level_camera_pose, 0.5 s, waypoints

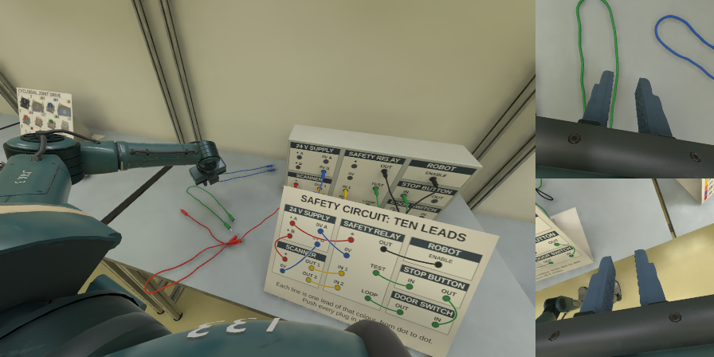R 510 221 6, 19 91 38, 90 -1 -43, 22. L -221 482 558, -24 86 44, 80 -8 59, 25. Base. Head 26 40. Camera 583, 0 64 76, 100 0 0
R628555252519591538590499457022 L445620389476586544580492559025 B500500500 E500500

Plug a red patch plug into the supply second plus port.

R628555251519591538590499457022 L445620389476586545580492559025 B500444592
